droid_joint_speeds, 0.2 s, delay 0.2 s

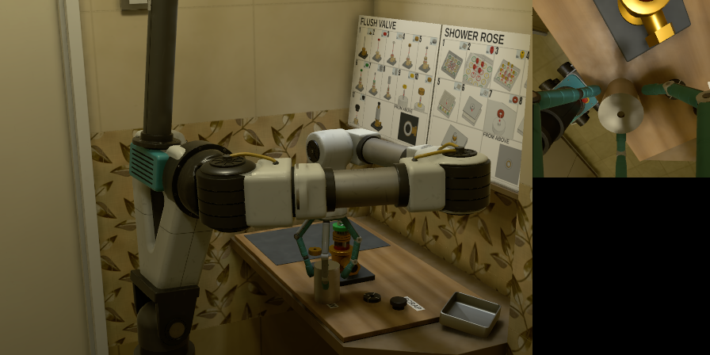R joints 99 34 -93 121 -89 88 -24, 375 -35 62, 0 0 -100, 36 -93 0, 68, tips 0 -40 194, 35 20 194, -35 20 194. Torso joints 269. Camera -503 -1278 727, 49 83 -27, 86 -51 -2

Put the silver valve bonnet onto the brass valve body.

[-0.02, 0.01, -0.01, 0.00, -0.02, -0.01, -0.01, 0.61, 0.000, 0.000, 0.000, 0.000, 0.000, 0.000, 0.000, 0.000, 0.000, 0.000]
